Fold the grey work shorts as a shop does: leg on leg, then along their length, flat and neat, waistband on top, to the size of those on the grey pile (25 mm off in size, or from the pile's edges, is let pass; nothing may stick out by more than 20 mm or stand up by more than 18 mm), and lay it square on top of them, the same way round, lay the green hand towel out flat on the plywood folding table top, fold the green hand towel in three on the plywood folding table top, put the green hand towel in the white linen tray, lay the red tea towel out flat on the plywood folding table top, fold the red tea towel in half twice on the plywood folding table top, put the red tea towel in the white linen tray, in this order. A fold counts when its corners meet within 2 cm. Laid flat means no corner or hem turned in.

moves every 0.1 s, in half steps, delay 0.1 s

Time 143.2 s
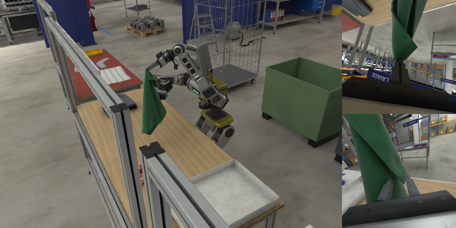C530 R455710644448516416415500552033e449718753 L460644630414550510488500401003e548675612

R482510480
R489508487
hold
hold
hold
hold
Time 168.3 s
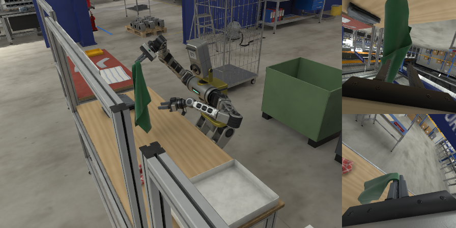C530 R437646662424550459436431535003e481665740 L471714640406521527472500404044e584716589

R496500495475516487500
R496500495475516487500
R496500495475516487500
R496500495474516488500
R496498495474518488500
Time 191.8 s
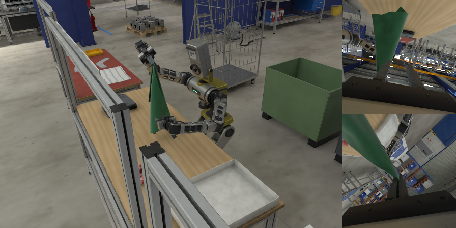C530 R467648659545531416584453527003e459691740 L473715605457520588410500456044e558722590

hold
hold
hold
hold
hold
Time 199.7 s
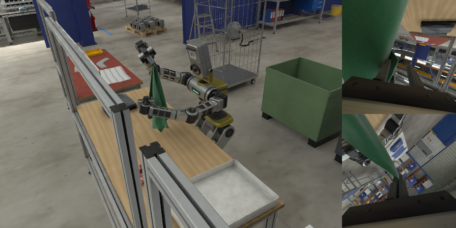C530 R467648659545531416584453527003e459691740 L451710662499518598400501499044e521718612

hold
hold
hold
hold
hold
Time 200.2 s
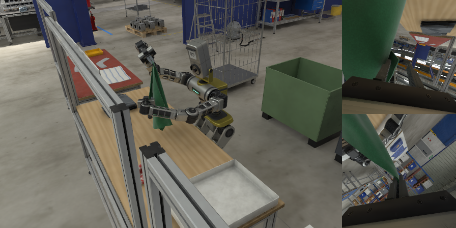C530 R467648659545531416584453527003e459691740 L451710662499518598400501499044e521718612

hold
hold
hold
hold
hold
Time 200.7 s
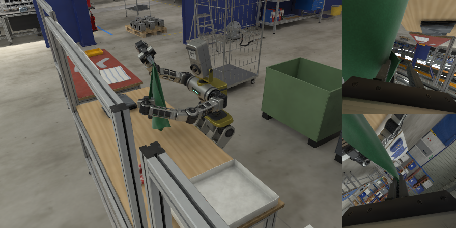C530 R467648659545531416584453527003e459691740 L451710662499518598400501499044e521718612

hold
hold
hold
hold
hold
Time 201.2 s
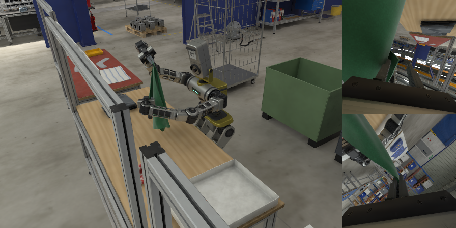C530 R467648659545531416584453527003e459691740 L451710662499518598400501499044e521718612

hold
L498500506
L498500513500500500496
L498502516
L498502513
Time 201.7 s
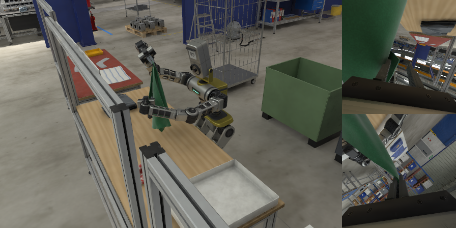C530 R467648659545531416584453527003e459691740 L451710663499518598400501499040e521718612

hold
hold
L500500500
hold
hold
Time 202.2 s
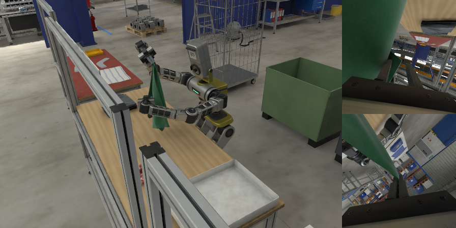C530 R467648659545531416584453527003e459691740 L450710665499518598400501499040e521718612

hold
hold
hold
hold
hold
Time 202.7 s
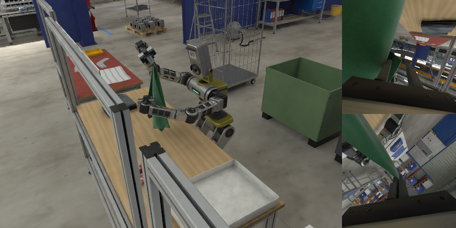C530 R467648659545531416584453527003e459691740 L450710665499518598400501499040e521718612

hold
hold
hold
hold
hold
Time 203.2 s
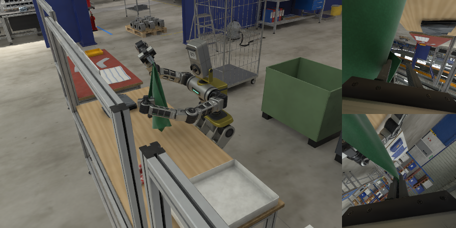C530 R467648659545531416584453527003e459691740 L450710665499518598400501499040e521718612

hold
hold
hold
hold
hold
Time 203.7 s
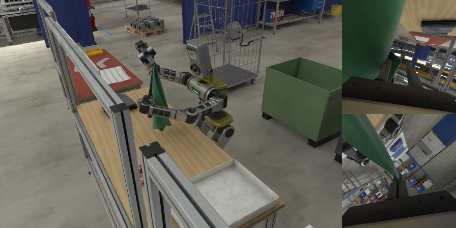C530 R467648659545531416584453527003e459691740 L450710665499518598400501499040e521718612

hold
hold
hold
hold
hold
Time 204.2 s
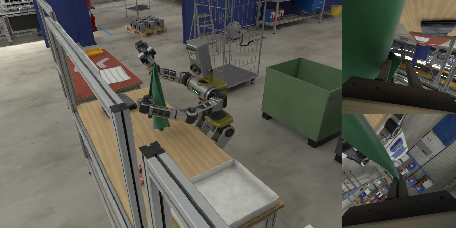C530 R467648659545531416584453527003e459691740 L450710665499518598400501499040e521718612

hold
hold
hold
R505500504 L502498494502502501500
R510500507 L503498485502504501503
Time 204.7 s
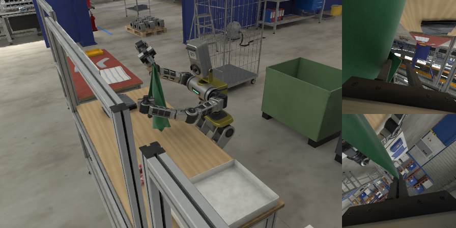C530 R467648659545531416584453527003e459691740 L450710665499518598400501499040e521718612

R513500509 L506498482500506500500
R516500509 L507496483500506500500
R516500509 L507496483502506501500
R516500509 L506496485502506501500
R515500511 L505496489502508501500
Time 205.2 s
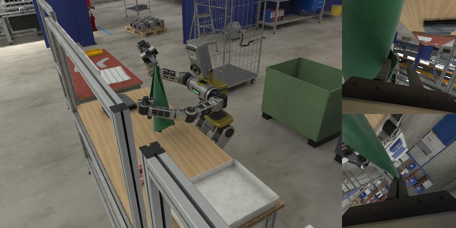C530 R470648661545531416584453527003e457693742 L452709660504516599400500504043e519718614

R515500511 L506496495502510501500
R515500511 L507498497500510500500
R516500509 L508498499500512500500
R516500509 L512498501501514498500
R513500509 L514498505501514498500
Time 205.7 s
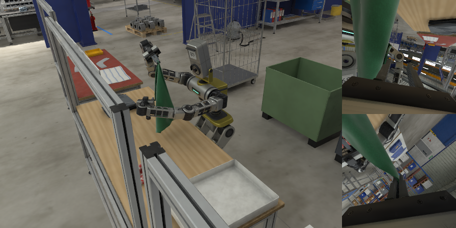C530 R475648664545531416584453527003e456694744 L454708658513516598401499513043e515716619

R515500511 L516498505500512500500
R516500509 L518498506500512500500
R514500508 L520498507502512501500
R511498508 L519500509502512501500
R511498508 L520500507500510500500
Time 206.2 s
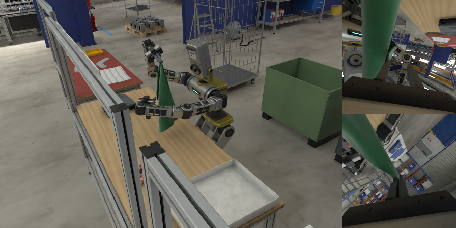C530 R478648666545531416584453527003e456695746 L458708660525515596403499525043e514715622

R513500507 L520500510500510500500
R511500505 L520500510501508498500
R510500507 L517500510501508498500
R510500507 L519500509500508500500
R508498506 L517500507500508500500
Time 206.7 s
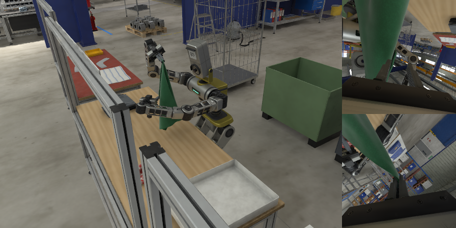C530 R481648668545531416584453527003e455695748 L464708662533514593406500534043e515717619

L509500504
R502500501 L503500502500502500500
hold
hold
hold
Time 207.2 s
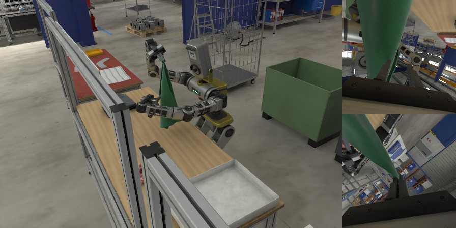C530 R482648669545531416584453527003e455695748 L466708663537514592407500537043e515718619

hold
hold
hold
hold
hold
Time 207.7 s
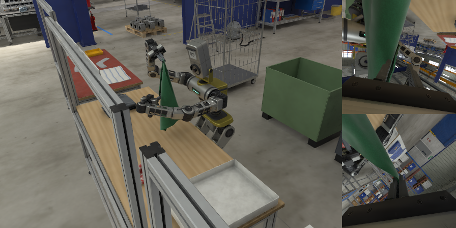C530 R482648669545531416584453527003e455695748 L466708663537514592407500537043e515718619

hold
hold
hold
hold
hold
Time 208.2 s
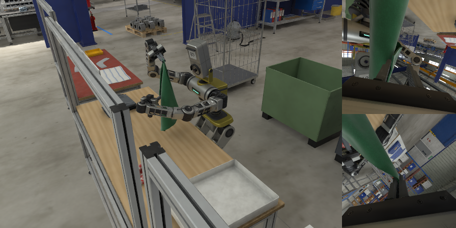C530 R482648669545531416584453527003e455695748 L466708663537514592407500537043e515718619

hold
hold
hold
hold
hold
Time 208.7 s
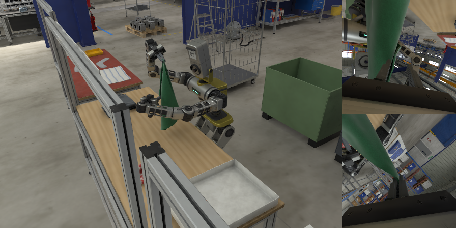C530 R482648669545531416584453527003e455695748 L466708663537514592407500537043e515718619

hold
hold
hold
hold
hold
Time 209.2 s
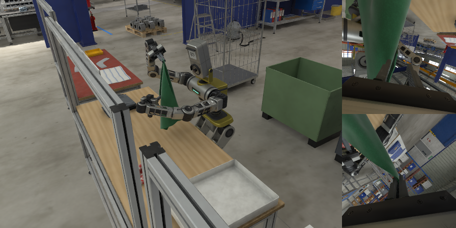C530 R482648669545531416584453527003e455695748 L466708663537514592407500537043e515718619

hold
hold
hold
hold
hold
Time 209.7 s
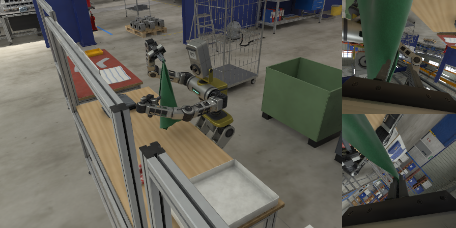C530 R482648669545531416584453527003e455695748 L466708663537514592407500537043e515718619

hold
hold
hold
hold
hold
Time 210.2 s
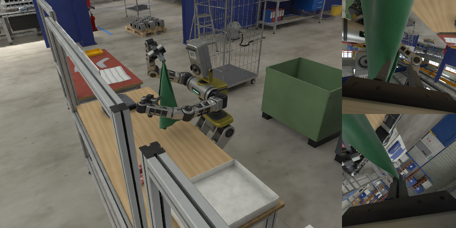C530 R482648669545531416584453527003e455695748 L466708663537514592407500537043e515718619

hold
L504502501
L509502501
L509502504
L507502507
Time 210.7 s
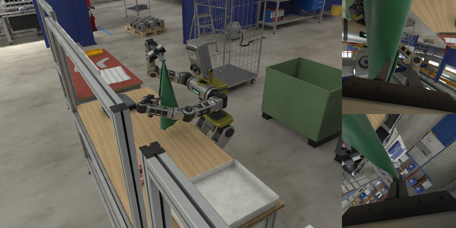C530 R482648669545531416584453527003e455695748 L467708664537514592407500537043e516718617

L505504511
L505502511
L503502510
L502502511
L503502512
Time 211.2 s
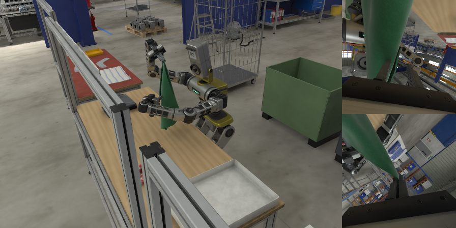C530 R482648669545531416584453527003e455695748 L468709666537514592407500537043e518720616

L502502511
L501500506
L500500503
hold
hold
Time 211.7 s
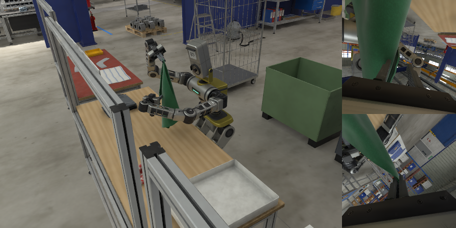C530 R482648669545531416584453527003e455695748 L469709668537514592407500537043e518720615

hold
hold
hold
hold
hold
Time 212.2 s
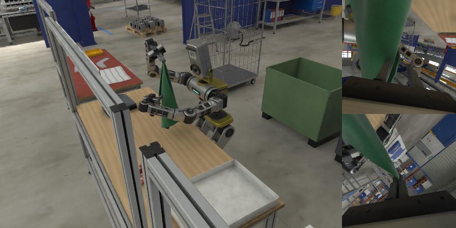C530 R482648669545531416584453527003e455695748 L469709668537514592407500537043e518721615

hold
hold
hold
hold
hold
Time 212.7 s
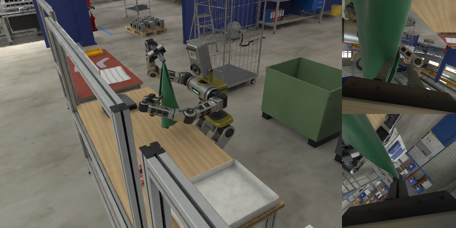C530 R482648669545531416584453527003e455695748 L469709668537514592407500537043e518721615

hold
hold
hold
hold
hold
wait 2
